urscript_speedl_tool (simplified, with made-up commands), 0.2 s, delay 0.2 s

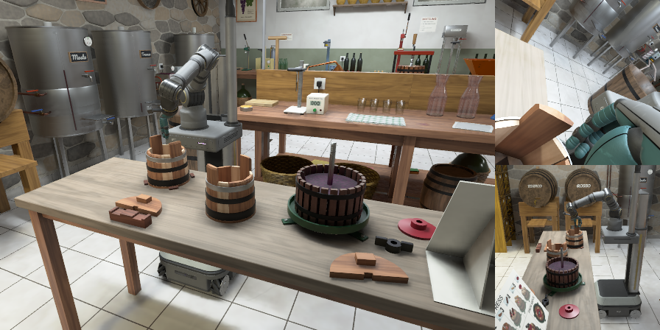R -324 337 1204, 0 100 0, -41 0 91, 20, tips 13 23 104, 17 55 106, 3 56 106. Base. Camera 514, 0 36 93, 100 0 0

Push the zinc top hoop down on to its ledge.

speedl(in_tool([-0.008, 0.043, 0.065, 0.02, -0.03, 0.55]), a=5)
rq_move(189)
set_thumb([0.000, 0.000, 0.000])
set_index([0.000, 0.000, 0.000])
set_middle([0.000, 0.000, 0.000])
set_base([0.000, 0.000, 0.00])
